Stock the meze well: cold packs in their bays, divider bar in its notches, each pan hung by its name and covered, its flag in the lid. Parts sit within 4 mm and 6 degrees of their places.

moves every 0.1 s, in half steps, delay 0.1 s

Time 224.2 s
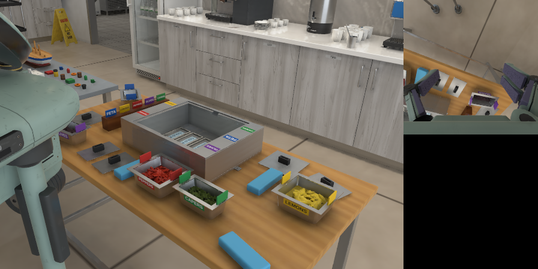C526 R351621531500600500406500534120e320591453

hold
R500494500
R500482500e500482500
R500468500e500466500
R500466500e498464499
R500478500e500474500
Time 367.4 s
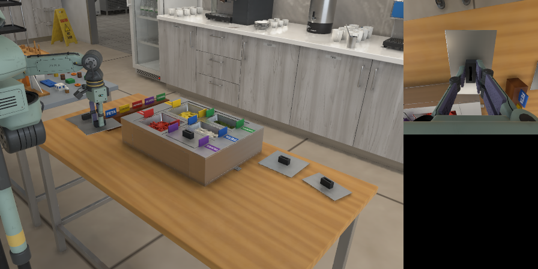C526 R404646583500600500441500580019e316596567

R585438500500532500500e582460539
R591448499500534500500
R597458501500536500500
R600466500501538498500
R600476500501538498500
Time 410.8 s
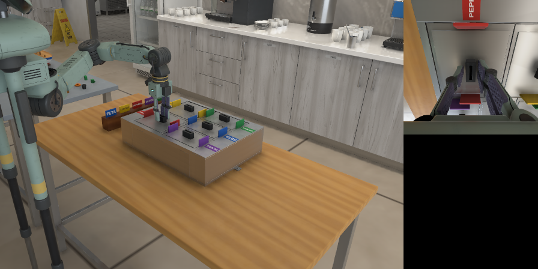C526 R462647597500600501568500573028e384595642

R485456512500490500500e478474498
R469466523500478500500e460478503
R448476536500464500500e436480507
R434484548500452500500e415484510
R425490554499448502500e405490508
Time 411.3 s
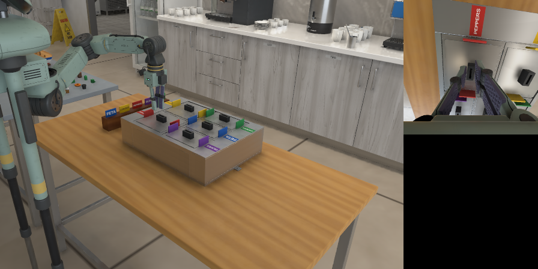C526 R453638603500600501552499585018e370589643

R422494555499446502500e401492503
R420498554499444502500e400494497
R418502557500442500500e399494490
R421506556500446500500e403498485
R421508556499444502500e406500480
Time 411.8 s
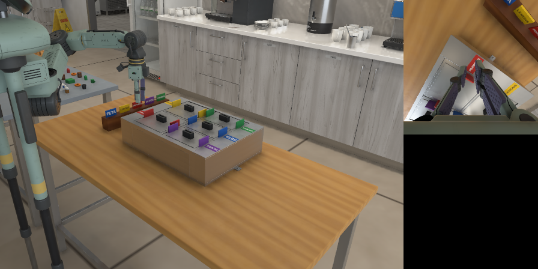C526 R432637619500600500502500600018e343587642

R419512555499444502500e409502475
R418516557501444503500e410502470
R419520555502444501500e415504467
R422524555500446500500e421508464
R430530550500450500500e433510467
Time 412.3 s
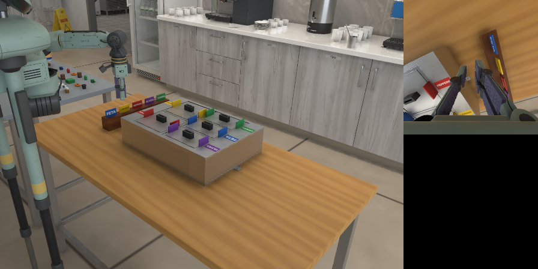C526 R411641634500600500452500588018e318589634

R440536542501458503500e446512473
R457540530501470503500e463514483
R474540519500482500500e478516490
R487530509
R498520503
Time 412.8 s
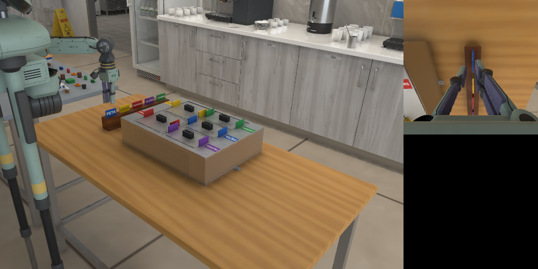C526 R398651643500600499429500570018e309593630

R500510500502500501500
hold
hold
hold
R500506500
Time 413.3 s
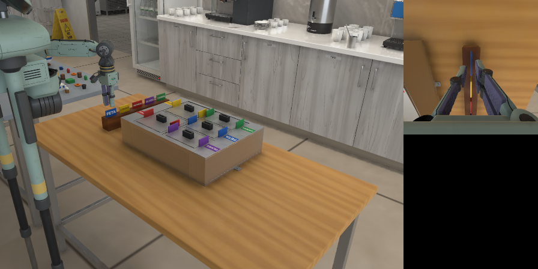C526 R398653643500600500428500570018e309593630

R500516500
R497528501498498499500
R497538501
R497538501
R500534500
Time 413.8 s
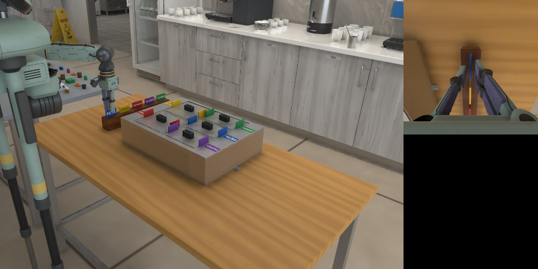C526 R398661643500600499428501569018e308598631

R500524500e499506502
R501514498e502498501
hold
hold
hold
R499500502500500500482
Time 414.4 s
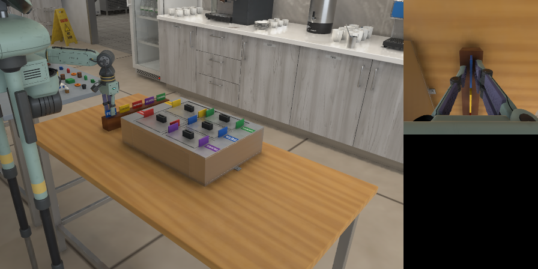C526 R398664643500600499428500569018e308598631

hold
R500500500
hold
hold
hold
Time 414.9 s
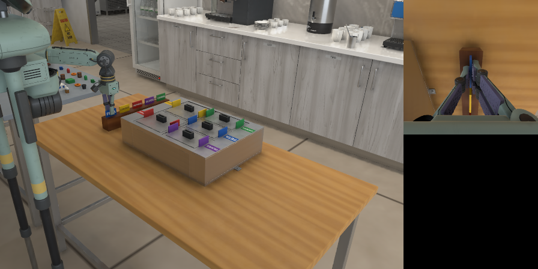C526 R398664643500600499428500569003e308599631

hold
hold
hold
hold
R500490500
R500476500
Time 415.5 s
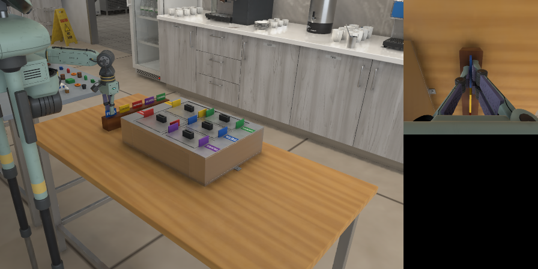C526 R398663643500600499428500569003e308598631

R503456499500502500500
R510440495500504500500
R531426484500512500500e530460505
R554424471500522500500
R573434461499528502500
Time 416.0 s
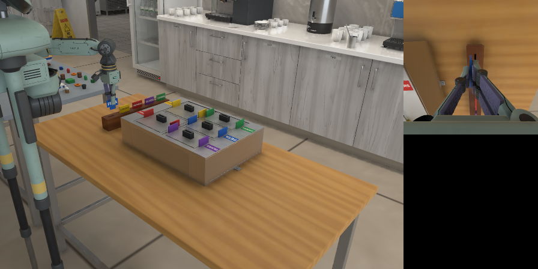C526 R404647639500600500434500575003e314590632

R586444455499534502500
R591456451500536500500e592472531
R591462451500536500500e594474524
R593466451499536497500e601486524
R595472449499536497500e608516531
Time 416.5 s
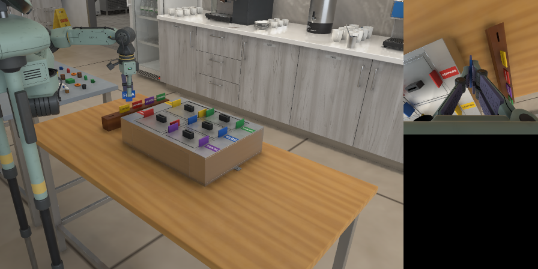C526 R428634626499600500463500593003e340584640

R595476449500538500500e612518525
R597478448500540500500e617506511
R597480448501538498500e609494496
R596482447499538497500e606494490
R597486448499538497500e606496483
